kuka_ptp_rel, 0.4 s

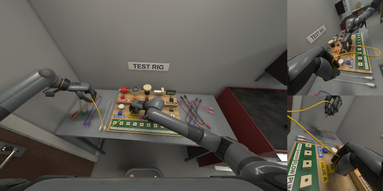R joints 25 32 -56 109 34 -42 19, 490 74 56, 1 30 -95, 63 74 24, 0, tips 18 41 121, 25 61 126, 6 46 121, -14 43 57. L joints 10 79 -8 108 116 -67 -39, 491 313 191, -12 -20 -97, -52 85 -11, 3, tips 17 -35 123, 24 -55 125, 6 -54 124, -14 -43 56. Torso joints 748. Base. Head 0 49. Camera 128 0 641, 66 0 -75, 0 -100 0

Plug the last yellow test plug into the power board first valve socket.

R: PTP_REL {A1 0.06, A2 0.15, A3 0.14, A4 0.50, A5 -0.04, A6 -0.38, A7 0.21}
R: GRIP(1.3)
R: SET_thumb({thumb_x -0.7, thumb_y -11.7, thumb_z 3.0})
R: SET_index({index_x 0.6, index_y 12.1, index_z 2.4})
R: SET_middle({middle_x 0.0, middle_y 4.1, middle_z 0.8})
L: PTP_REL {A1 5.36, A2 -2.45, A3 -5.17, A4 5.73, A5 -4.41, A6 1.28, A7 8.91}
L: GRIP(0.0)
L: SET_thumb({thumb_x 0.1, thumb_y -1.2, thumb_z -0.2})
L: SET_index({index_x 0.0, index_y 1.0, index_z 0.0})
L: SET_middle({middle_x 0.0, middle_y 0.9, middle_z 0.0})
